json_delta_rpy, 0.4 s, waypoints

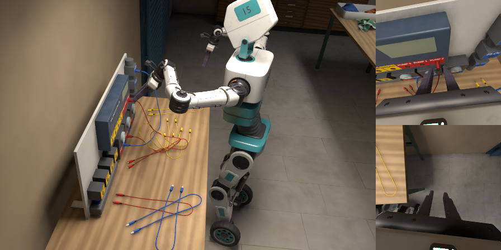R 415 -439 191, 25 3 -97, 10 -100 0, 32. L 573 273 276, 62 18 -76, 28 -96 0, 32. Base. Camera -196 1679 1274, 25 -76 -59, -93 -35 6

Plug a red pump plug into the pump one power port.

{"right": {"position": {"x": 0.1, "y": 0.4, "z": 0.4}, "rotation": {"roll": 0.2, "pitch": 0.3, "yaw": -0.1}}, "left": {"position": {"x": -50.1, "y": 29.0, "z": -11.9}, "rotation": {"roll": 0.0, "pitch": -0.2, "yaw": 7.0}}, "base": {"forward": 0.1, "left": 0.0, "turn_left": 0.0}}
